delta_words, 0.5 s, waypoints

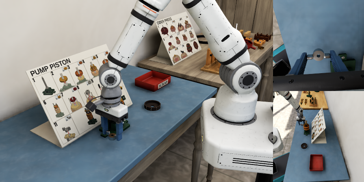R -85 587 878, 0 100 0, -80 0 60, 55. Base. Camera 647, 0 43 90, 100 0 0

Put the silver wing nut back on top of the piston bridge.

R up 132 away 38 ccw 1 close 11 B500500500
